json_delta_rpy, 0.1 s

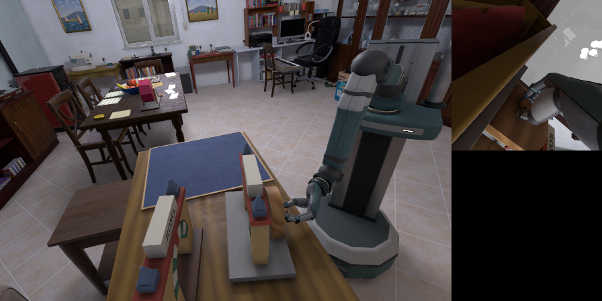R 724 -165 60, 67 -74 -4, 75 67 0, 11, tips 15 33 124, 24 60 126, 7 59 125. Base. Camera 1178 2 589, -66 -53 -53, -58 81 -9

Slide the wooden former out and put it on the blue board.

{"arm": {"position": {"x": -0.1, "y": 0.4, "z": 0.0}}}
